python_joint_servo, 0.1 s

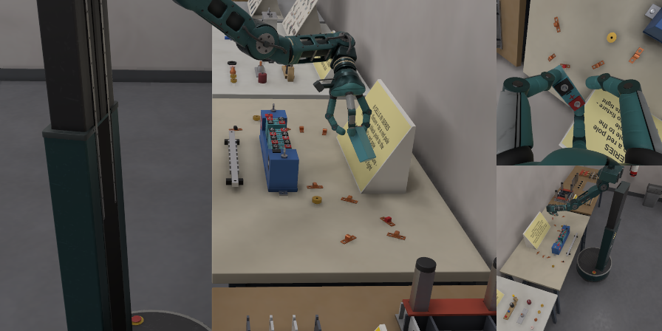R joints -36 45 43 -61 -110 -70, 551 155 207, 15 -38 -91, -10 91 -40, 50, tips 0 -39 153, 17 10 148, -35 20 153. Torso joints 818. Base. Camera 495 -1419 856, -12 89 -44, 99 15 3
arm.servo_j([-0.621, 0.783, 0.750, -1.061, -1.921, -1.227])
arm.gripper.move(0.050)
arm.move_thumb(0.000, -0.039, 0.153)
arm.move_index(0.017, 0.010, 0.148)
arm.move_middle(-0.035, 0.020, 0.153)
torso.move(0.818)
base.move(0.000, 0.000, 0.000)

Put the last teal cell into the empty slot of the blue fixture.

arm.servo_j([-0.756, 0.722, 0.878, -1.121, -1.871, -1.599])
arm.gripper.move(0.034)
arm.move_thumb(0.000, -0.023, 0.149)
arm.move_index(0.018, 0.010, 0.148)
arm.move_middle(-0.013, 0.013, 0.147)
